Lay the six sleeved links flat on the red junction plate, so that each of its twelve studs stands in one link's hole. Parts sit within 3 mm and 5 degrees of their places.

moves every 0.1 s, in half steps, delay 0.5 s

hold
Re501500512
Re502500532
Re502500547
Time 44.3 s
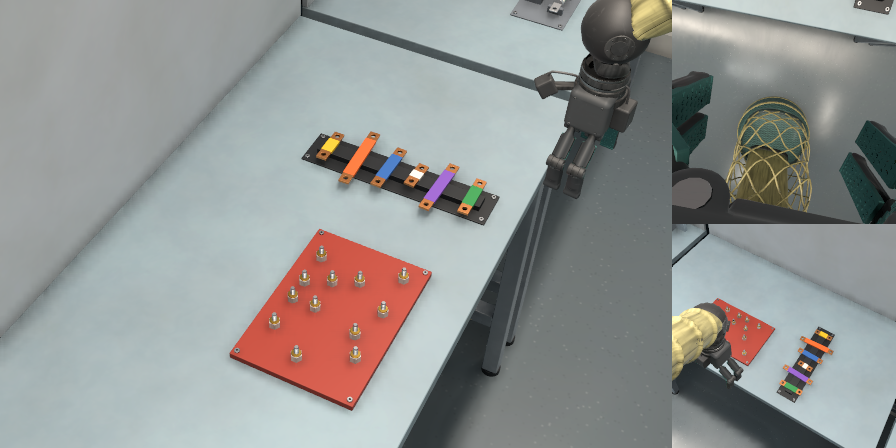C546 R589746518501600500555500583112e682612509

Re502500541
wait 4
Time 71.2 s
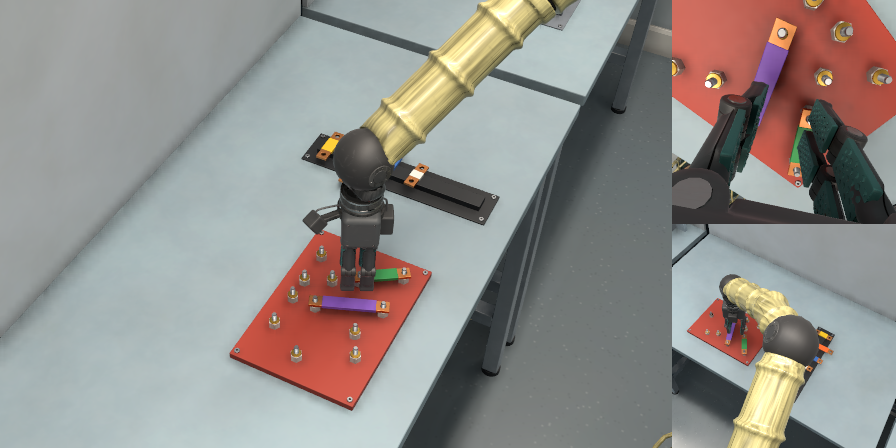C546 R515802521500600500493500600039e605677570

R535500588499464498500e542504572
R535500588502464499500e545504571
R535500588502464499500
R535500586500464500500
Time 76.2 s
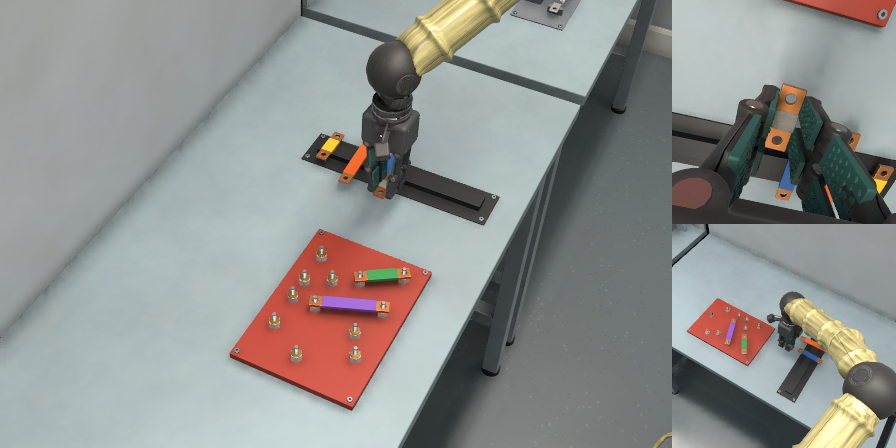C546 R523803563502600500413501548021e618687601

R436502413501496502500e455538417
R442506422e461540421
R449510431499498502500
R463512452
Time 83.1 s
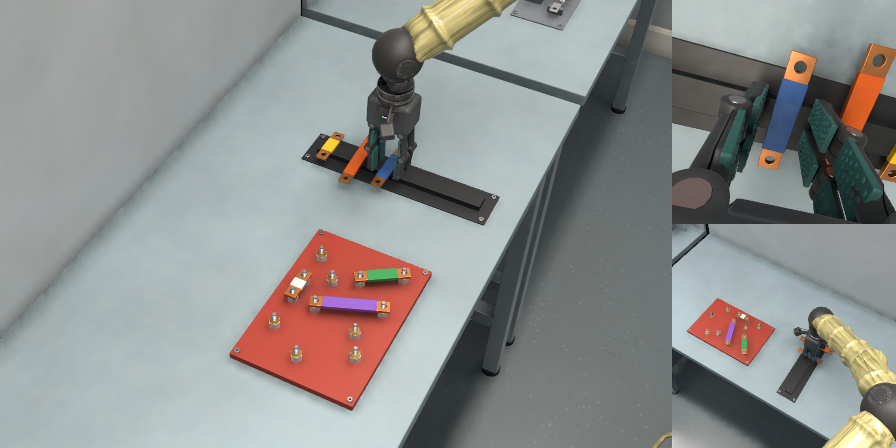C546 R529815593501600500412501547039e629694617

hold
hold
R500480500
R499460498e510484506
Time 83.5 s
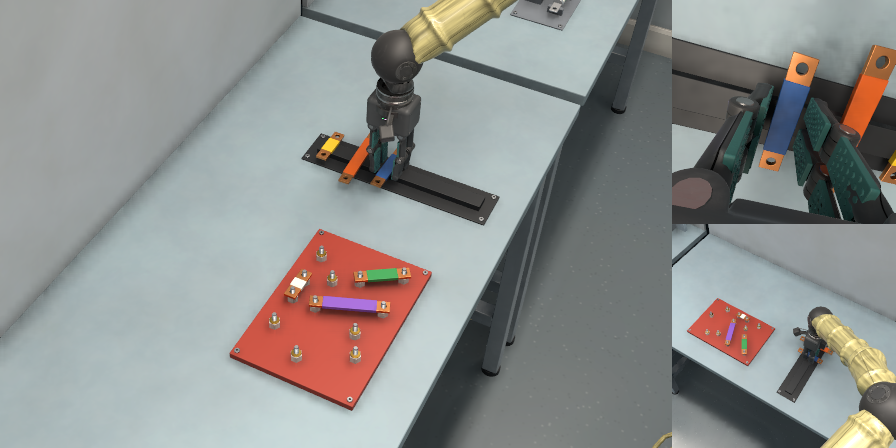C546 R529815593502600500412501547021e629694617

R497450488500504500500
R495456472500508500500
R487466450500514500500
R481476426500520500500
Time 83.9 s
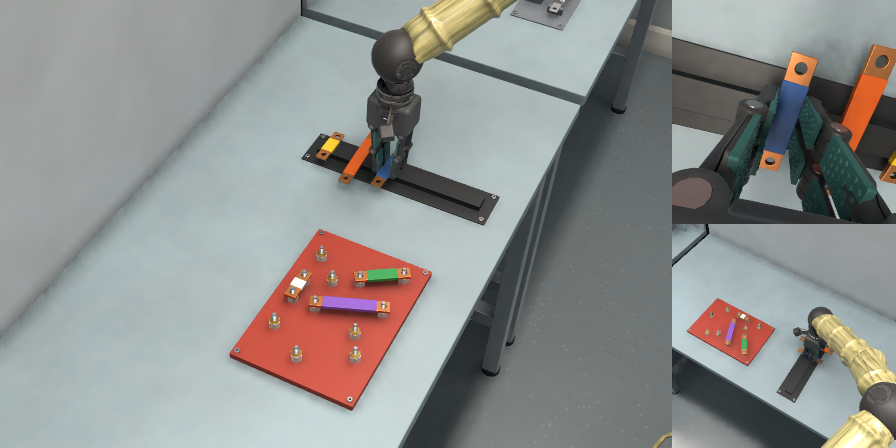C546 R529815593502600500412501547021e629693617

R476486407500526500500e462484450
R473496396500530500500e456492443
R472500392500530500500e452492434
R472498392500530500500e453490430
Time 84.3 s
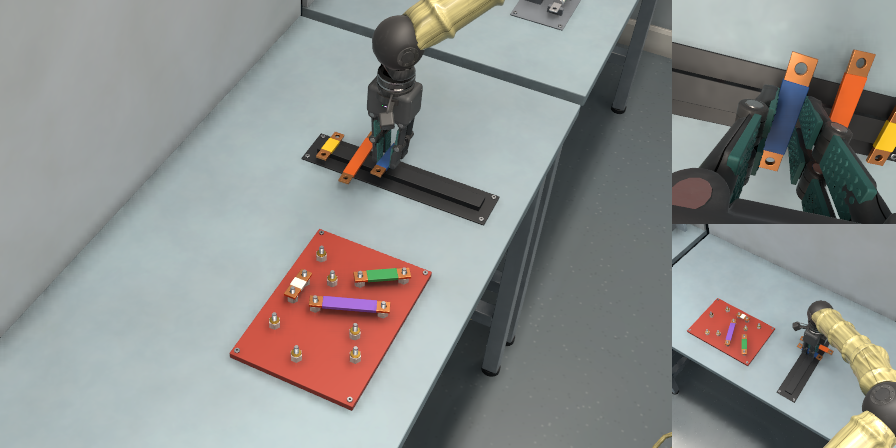C546 R528805589501600500414501551021e629688615

R474498391500532500500e455494429
R474500393500532500500
R472500394498530501500
R472498392498530501500e461500423
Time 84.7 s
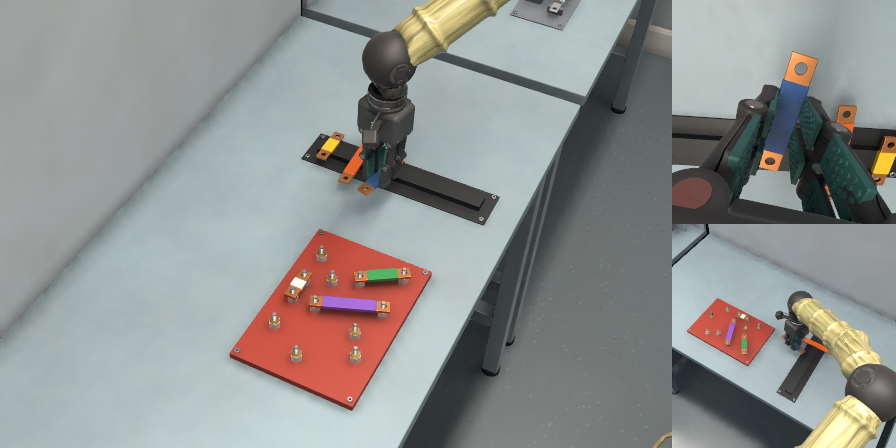C546 R523803568501600500426501568021e619685602

R474498393501532502500e463502423
R474498393501532502500e464504418
R472498394500530500500e468506417
R472500392500530500500e469510415
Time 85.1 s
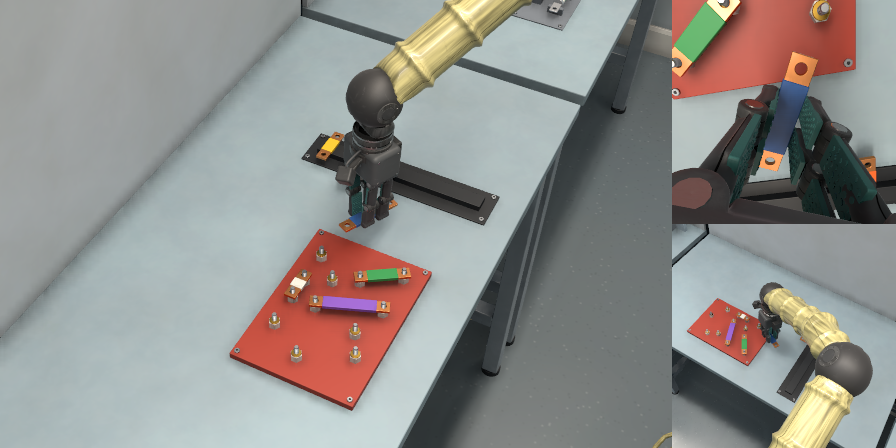C546 R517803545502600500444501583021e610683585

R474500391501530502500e471512414
R475502395499530502500e475518420
R477506405498528501500e477534438
R481510420500524500500e480550462
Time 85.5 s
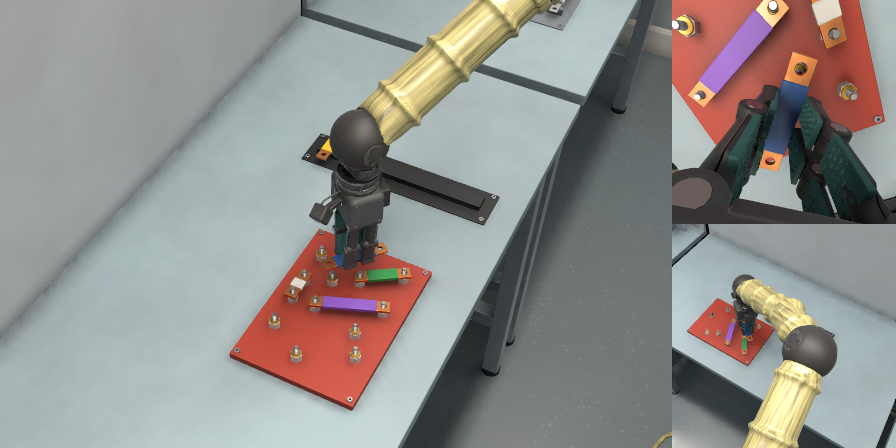C546 R511803521501600500466501594021e602685567

R485512444501516502500e483552484
R491510465499510502500e491538498
R496508486e494530508
R499508496e497524513
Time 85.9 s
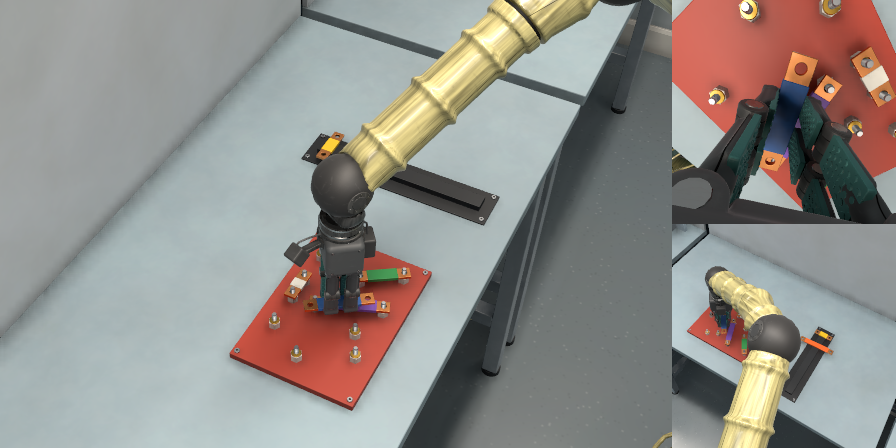C546 R505803498501600499488501599021e596690550

R501506502500500500500
hold
hold
hold
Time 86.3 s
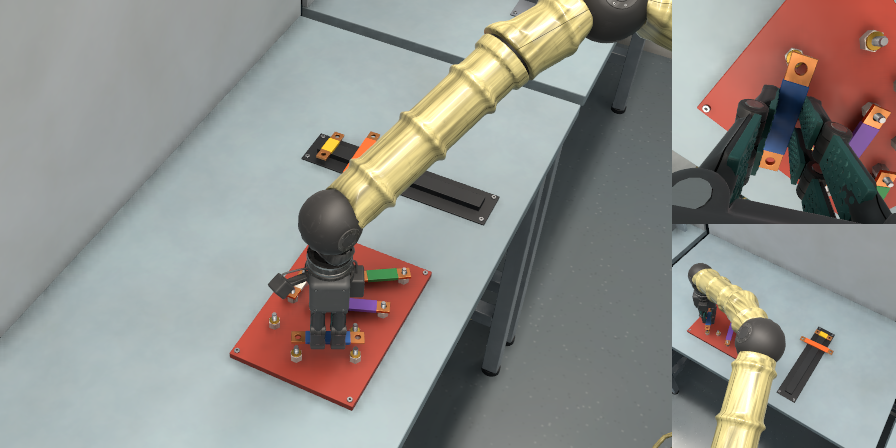C546 R502806487501600499500501600021e593699548

hold
R500500500
hold
R498502499
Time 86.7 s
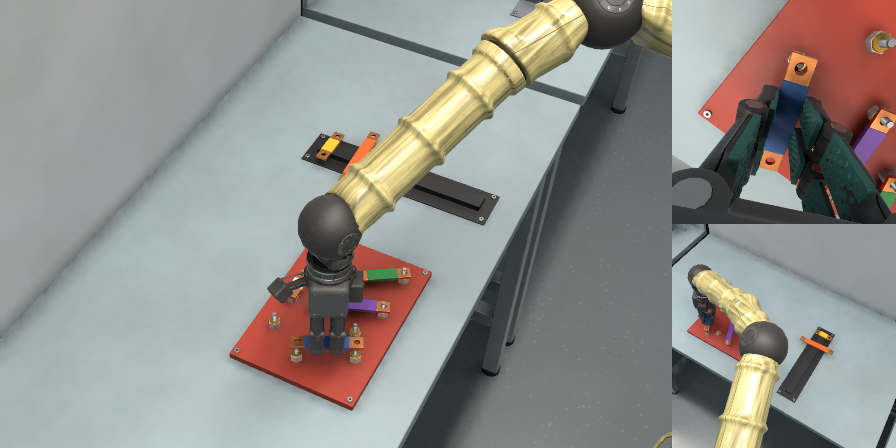C546 R502807487501600499500501600021e593700549

R498506499
R500508500
R500510500
R500510500
R500512500
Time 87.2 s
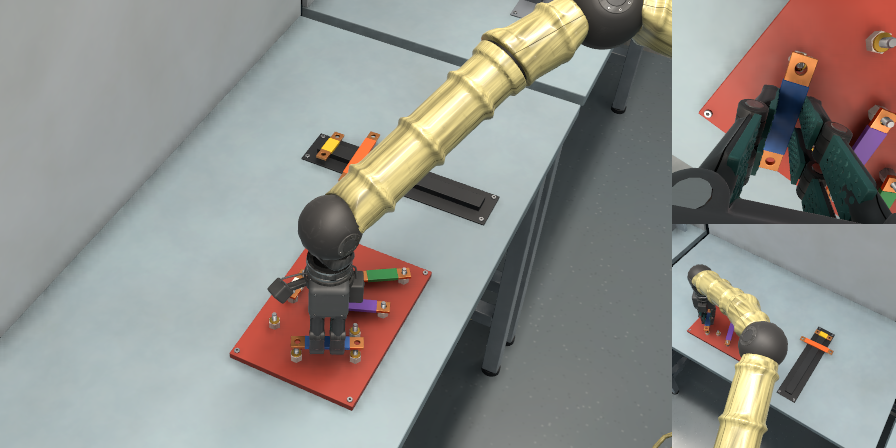C546 R502807487501600499499501600021e593701549

R500514500
R502514499
R502510499
R500506500
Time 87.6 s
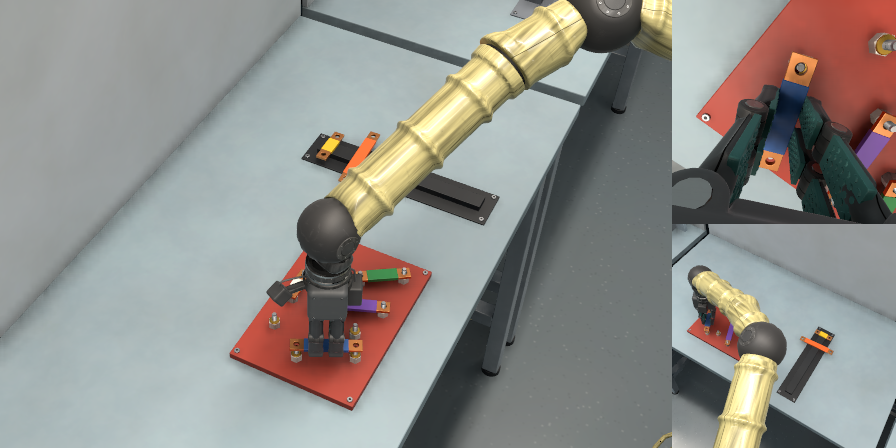C546 R501809487501600499499501600021e593702549

R500502500
hold
hold
R500502500500500500510
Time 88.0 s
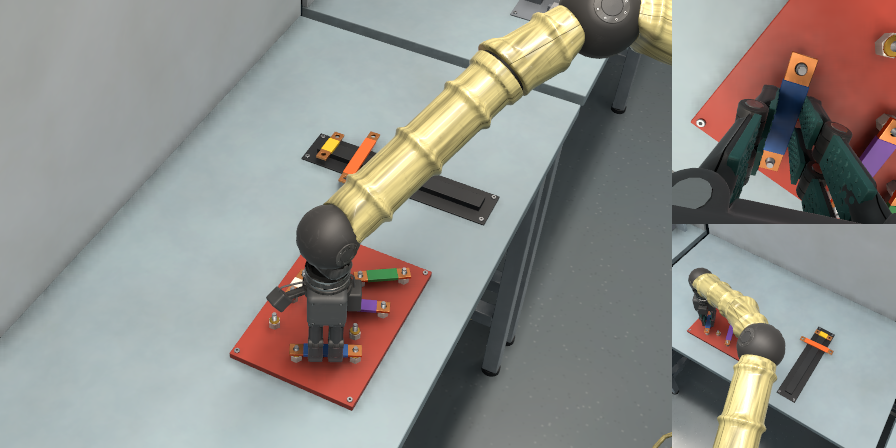C546 R502812487501600499499501600021e592704548

R500502500500500500508
hold
hold
hold
hold
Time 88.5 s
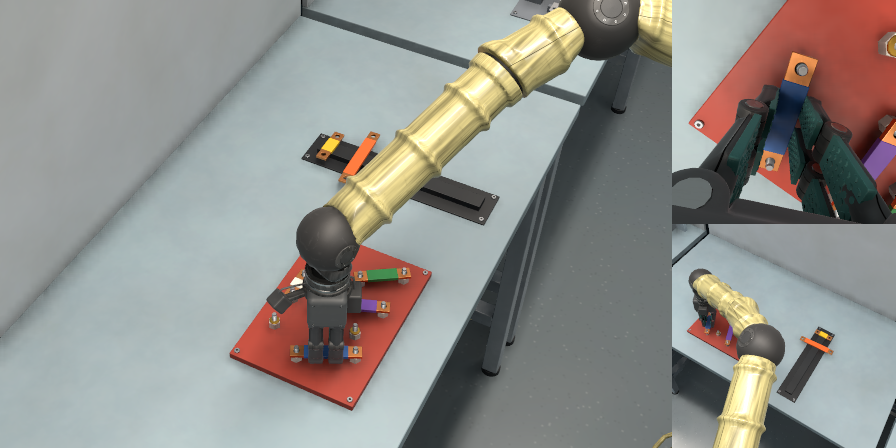C546 R502812487501600499500501600021e592704548

R500482500
R501464502
R503456512500498500500e506476517
R507462525500494500510
R506470548500486500500
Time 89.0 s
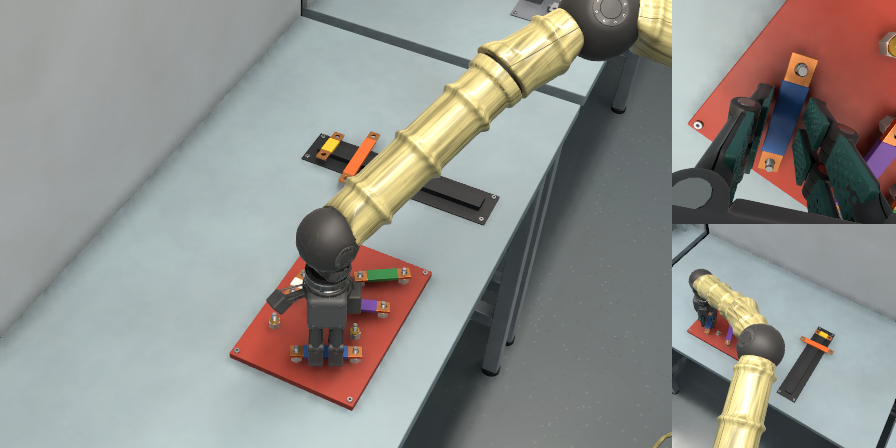C546 R502813487501600499500501600029e592704548

R508480570500480500500
R511490588500474500500e519490572
R514496600499472498500e523496579
R515500604499470498500e525500580
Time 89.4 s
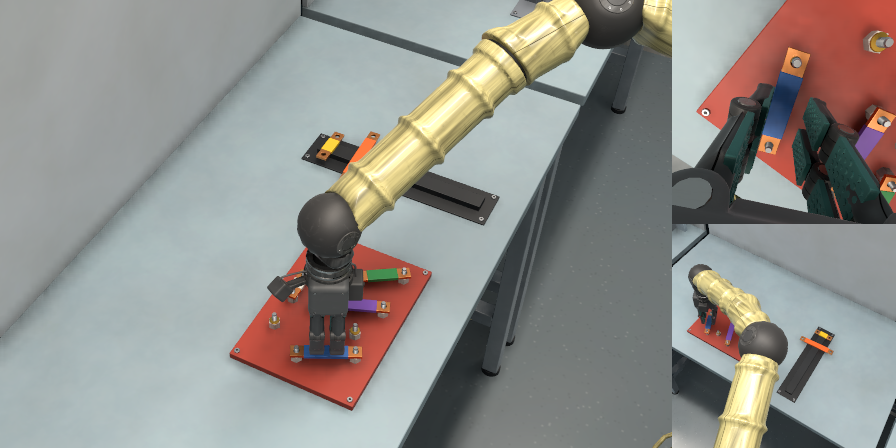C546 R502805489501600499498501600034e594699551

R513500604500470500500e527500578
R514500602500470500500e529498573
R515500604502470499500e531502570
R514500602502470499500e530508569
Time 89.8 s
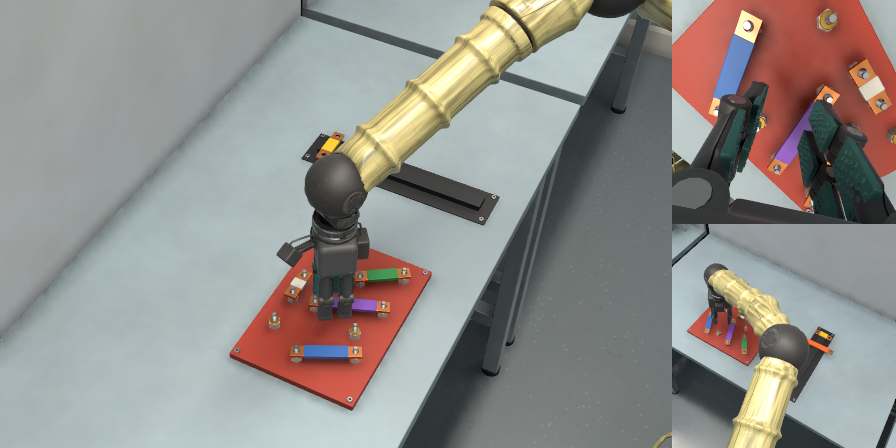C546 R504802507501600499479501598039e598696566

R513500604500470500500
R513500604499470498500
R514500602500470500500
R514500602500470500500e537510561
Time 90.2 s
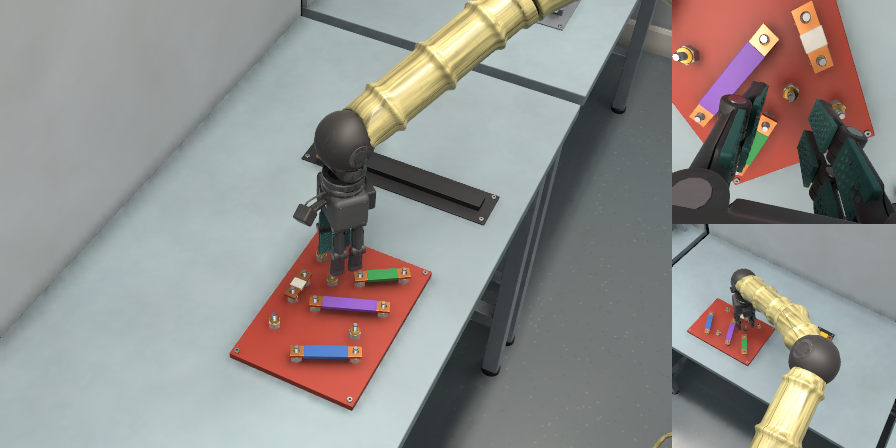C546 R508802530501600499457501590039e605696583

R515498604502470499500e536514559
R513500604502472499500e534512551
R512500602500472500500e535510549
R514504602500470500500e535516549
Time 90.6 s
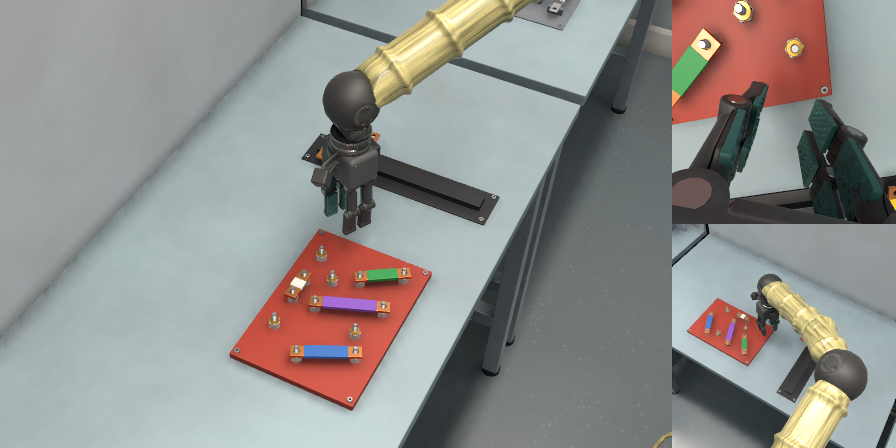C546 R510802553501600499438501578039e612697597

R514508602500470500500e532518543
R512518594500474500500e526524537
R510524578502478499500e522526529
R508526554502484499500e513520517
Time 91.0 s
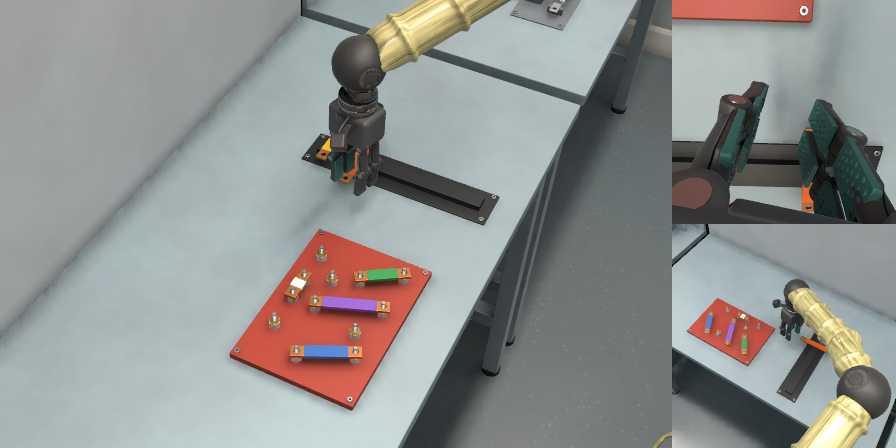C546 R513802576501600500422501562039e620700609

R504526532500490500500e504520509
R502520514
R501514504
hold
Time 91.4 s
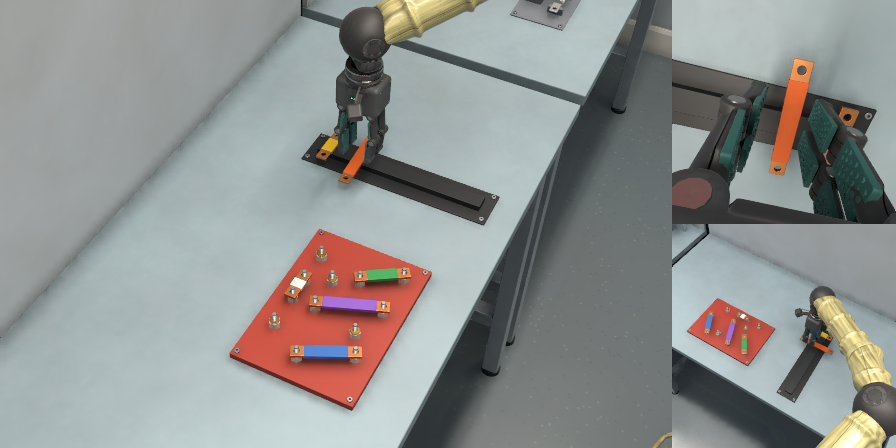C546 R516807598501600500410501544039e626705617

hold
hold
hold
R499508498
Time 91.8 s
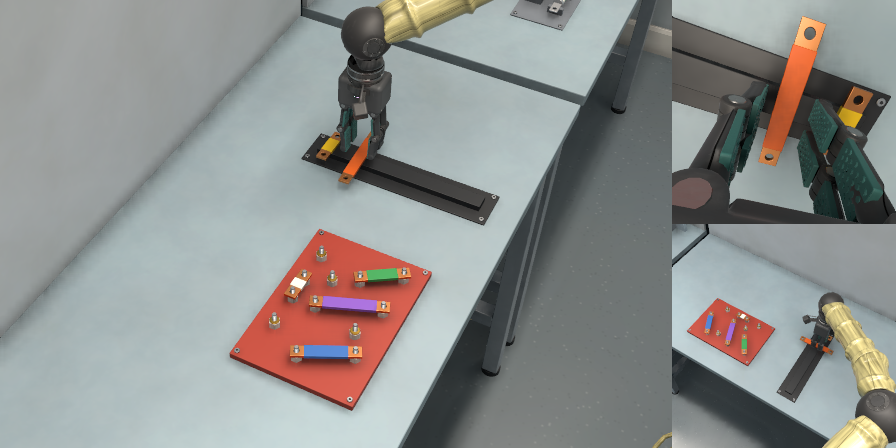C546 R517810601501600500409501541039e627708618

R499516498
R500518500
R500516500
R500510500
R500506500
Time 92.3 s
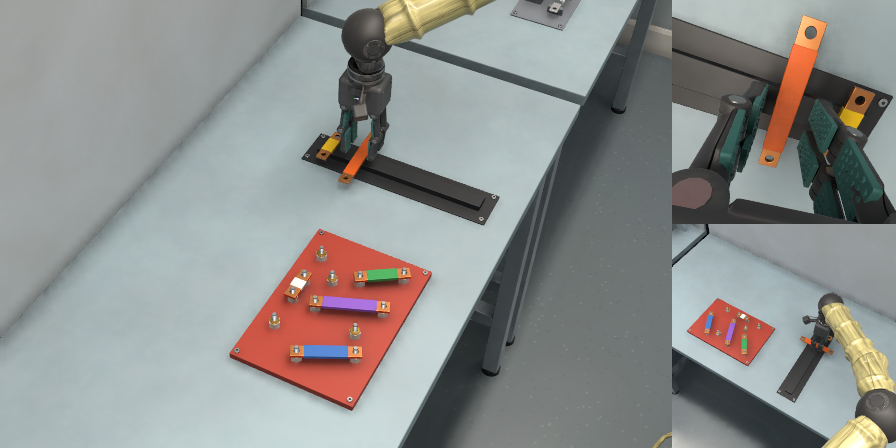C546 R517811601501600500409501541039e627708618

hold
hold
R500500500500500500473
hold
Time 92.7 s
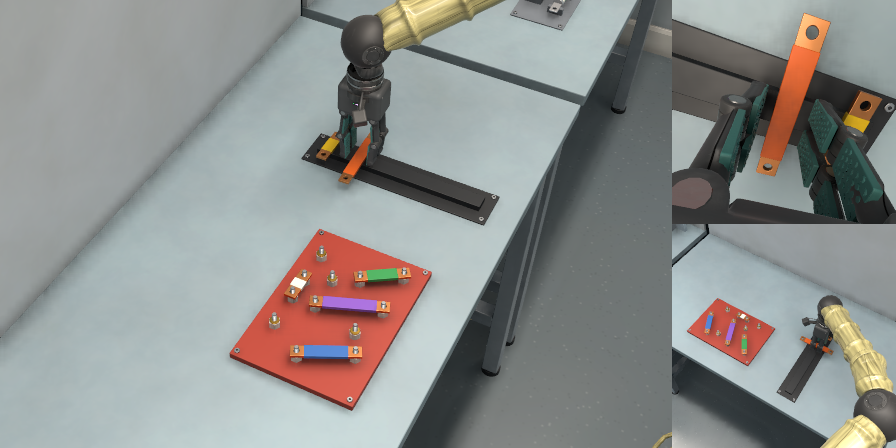C546 R517815600501600500409501541039e626710618

hold
hold
hold
hold
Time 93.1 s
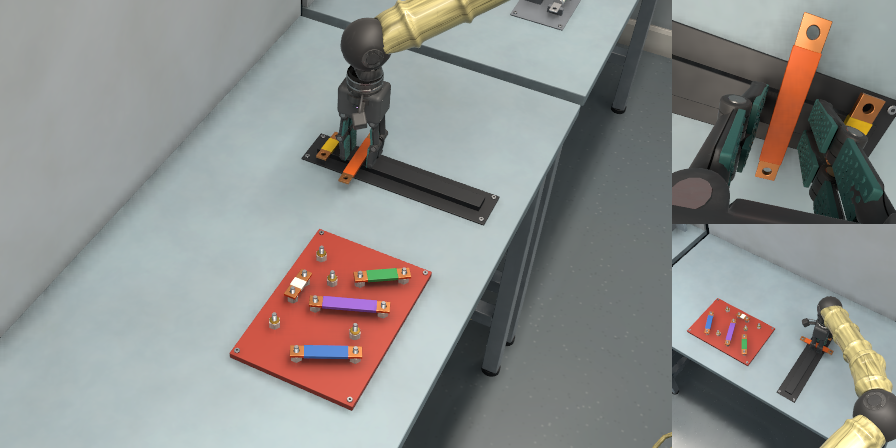C546 R517815600501600500409501541039e626710618

R499478498
R501460498
R499450488501504502500e507476504
R497454474500510500500
R492464453500516500500
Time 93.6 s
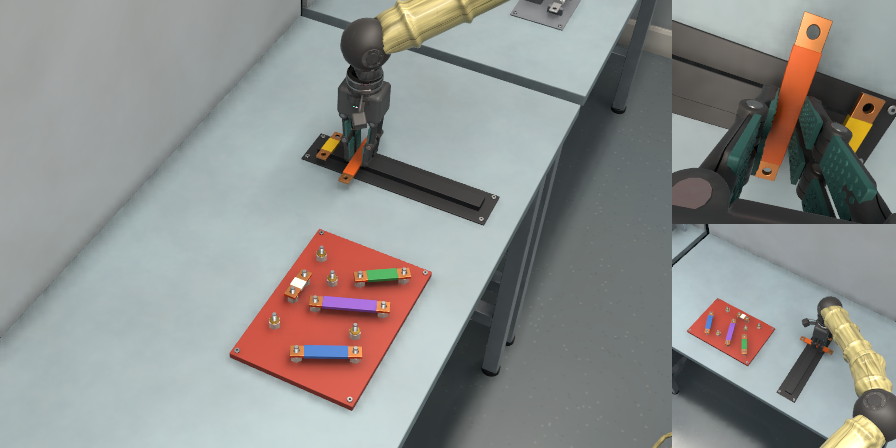C546 R517815600501600500409501541021e626710618

R486476429500524500500
R483488411500532500500e467484461
R482494401500536500500e464488456
R483500397499536498500e462490450
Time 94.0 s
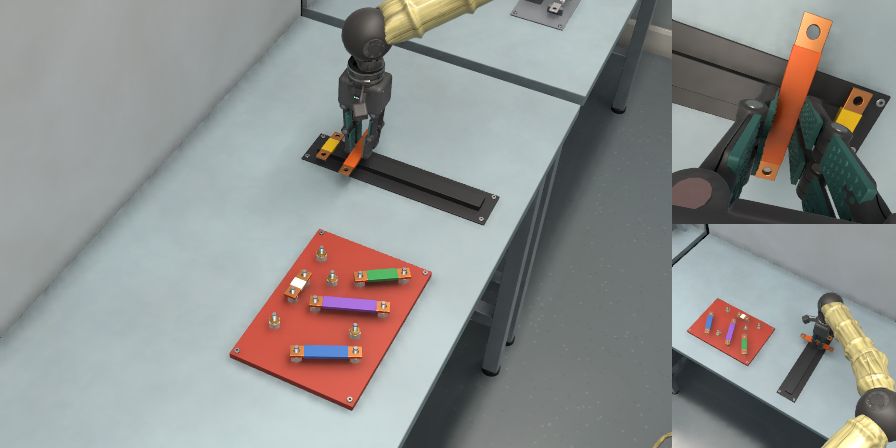C546 R517807599500600500410500543021e627705618

R484500399500536500500e462490448
R481498397500538500500e463488444
R482498399500536500500e464490443
R484498399498536501500e462492440
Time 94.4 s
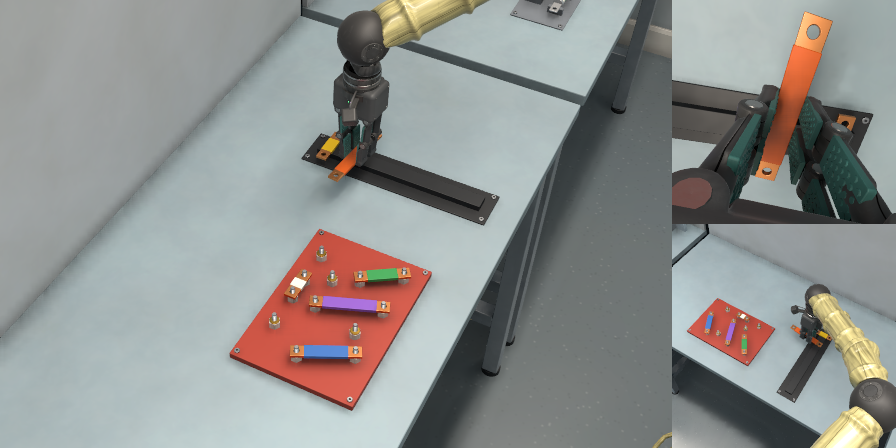C546 R513803583501600500421500561021e621700610

R484500399498538501500e465492439
R482498399500538500500e467496436
R481498397500536500500e468498434
R483498397501536502500e467496430
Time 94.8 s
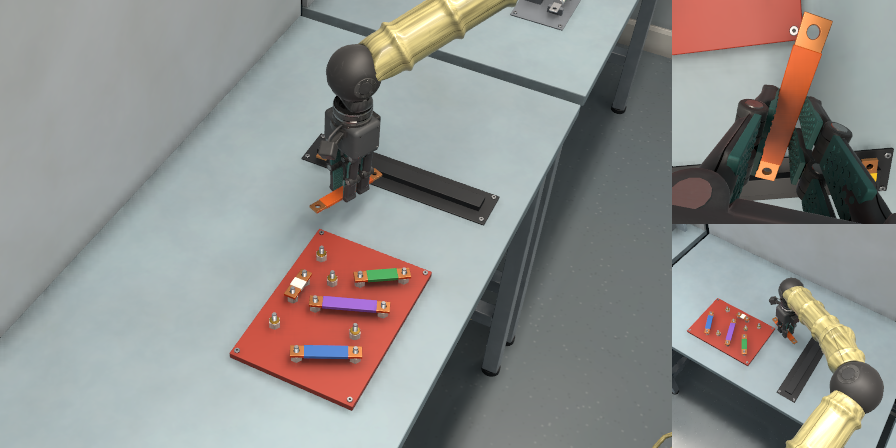C546 R509803558501600500443501583021e612698597

R483498397501536502500e471494427
R483500397498536501500e470502425
R482502401498536501500e473506427
R484506409500534500500e477508429
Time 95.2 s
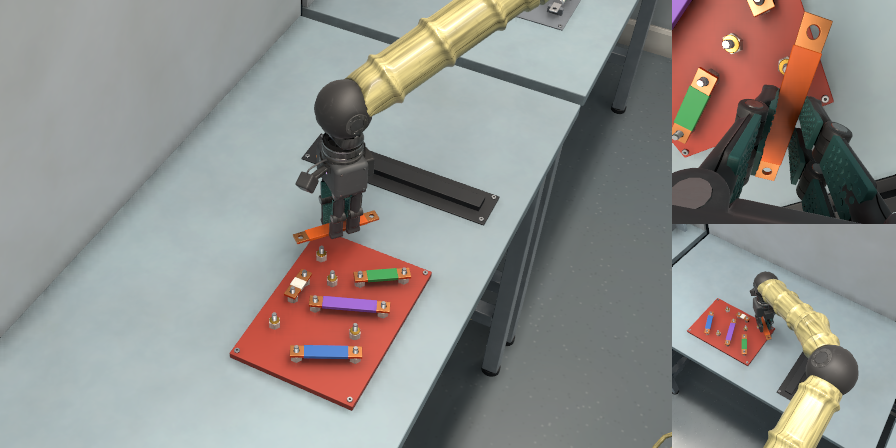C546 R506803538501600499466501594021e604697583

R487508421501528502500e479510437
R492510446501520502500
R496510468498512501500
R496510486498506501500
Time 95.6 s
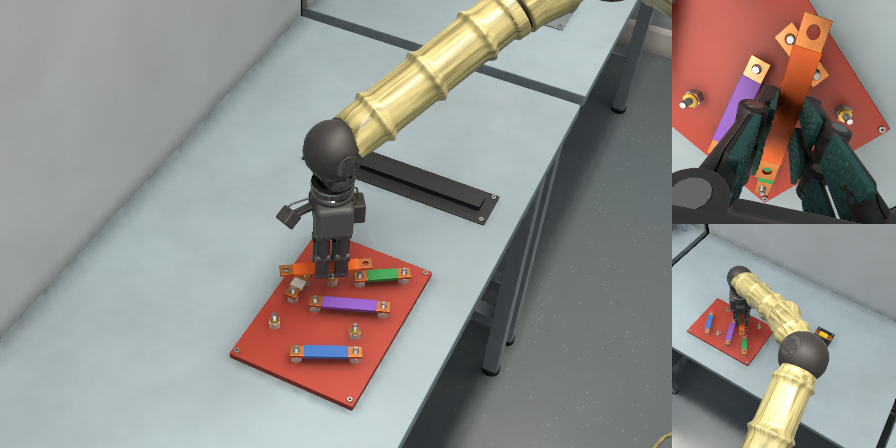C546 R502803516501600499493501600021e598697567

R499508498
R502504499
R502500499
R500498500
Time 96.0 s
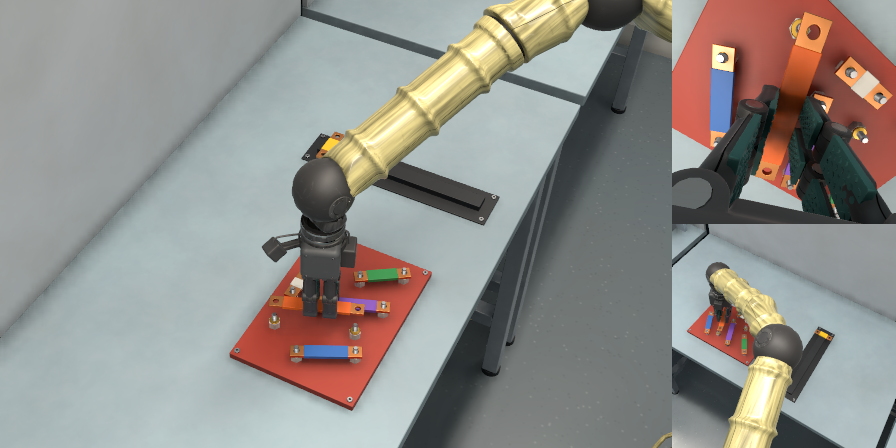C546 R499805501501600500512500599021e595700556

hold
hold
R500500500
R498504501502500499500
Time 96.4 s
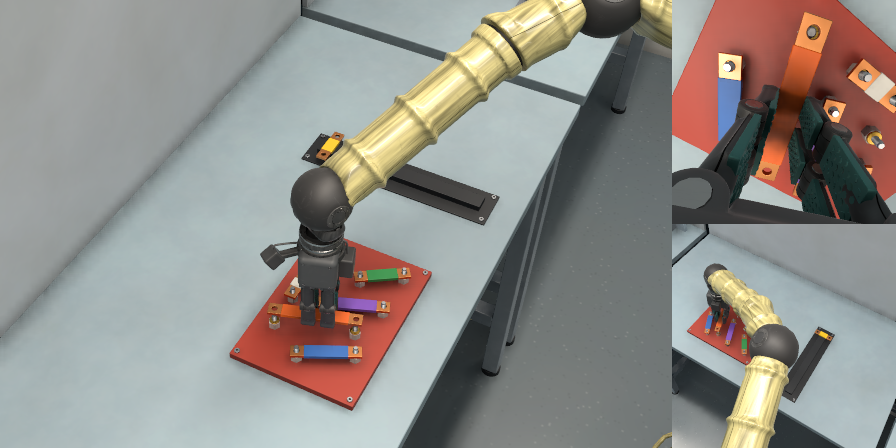C546 R499807500501600499514501599021e594700556

R498508501
R500508500
R502510499
R502512499
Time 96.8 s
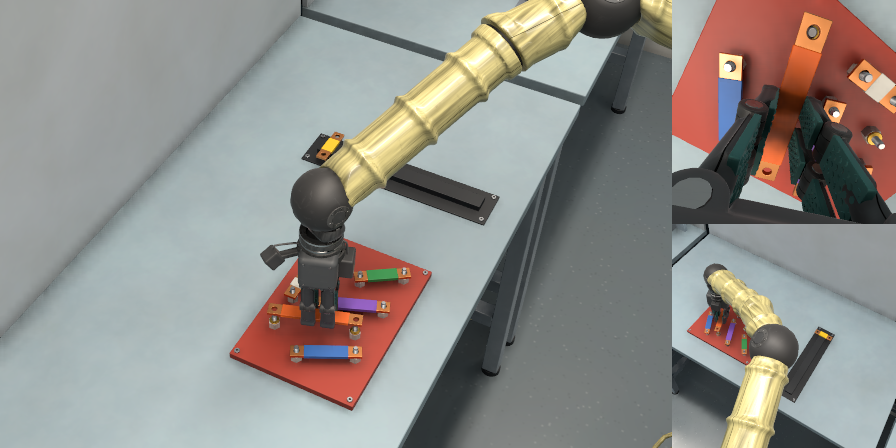C546 R499807500501600499514501599021e594701556

R500514500
R500514500
R500512500
R500508500
